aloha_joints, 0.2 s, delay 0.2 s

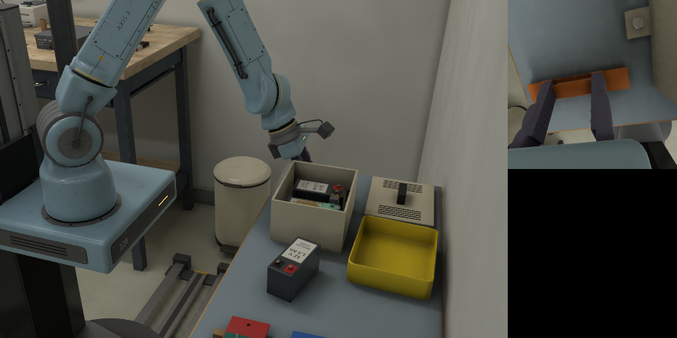R joints -44 29 -26 127 55 2 147, 516 156 24, 47 0 -88, 1 -100 0, 38. Torso joints 468. Camera 693 -795 544, -26 84 -47, 95 30 1
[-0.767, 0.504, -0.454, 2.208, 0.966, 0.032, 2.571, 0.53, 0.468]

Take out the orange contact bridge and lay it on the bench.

[-0.766, 0.504, -0.453, 2.209, 0.966, 0.031, 2.571, 0.72, 0.468]
